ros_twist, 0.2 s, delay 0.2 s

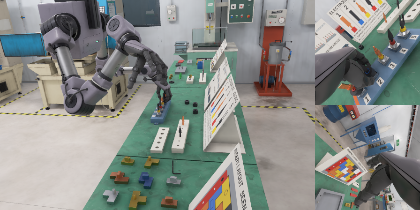R 483 -506 443, 3 -57 -82, 96 -23 19, 96, tips 15 -12 123, 26 105 124, 5 106 125, -16 106 122, -40 102 103. L 370 333 65, -1 0 -100, -94 34 1, 32, tips 16 -25 124, 23 -72 126, 5 -72 125, -11 -40 63, -27 -38 57. Base. Camera 670 -1210 666, -20 90 -38, 98 19 -6

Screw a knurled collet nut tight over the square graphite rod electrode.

right_twist: {linear: {x: 0.000, y: 0.000, z: 0.000}, angular: {x: 0.00, y: 0.00, z: 0.00}}
right_gripper: {position: 0.096}
right_thumb: {thumb_x: 0.000, thumb_y: 0.000, thumb_z: 0.000}
right_index: {index_x: 0.000, index_y: 0.000, index_z: 0.000}
right_middle: {middle_x: 0.000, middle_y: 0.000, middle_z: 0.000}
right_ring: {ring_x: 0.000, ring_y: 0.000, ring_z: 0.000}
right_little: {little_x: 0.000, little_y: 0.000, little_z: 0.000}
left_twist: {linear: {x: -0.001, y: 0.001, z: 0.003}, angular: {x: 0.00, y: -0.01, z: 0.05}}
left_gripper: {position: 0.027}
left_thumb: {thumb_x: 0.001, thumb_y: 0.008, thumb_z: 0.000}
left_index: {index_x: 0.000, index_y: -0.006, index_z: 0.001}
left_middle: {middle_x: 0.000, middle_y: -0.005, middle_z: 0.003}
left_ring: {ring_x: 0.000, ring_y: 0.000, ring_z: 0.000}
left_little: {little_x: 0.000, little_y: 0.000, little_z: 0.000}
cmd_vel: {linear: {x: 0.000, y: 0.000}, angular: {z: 0.00}}
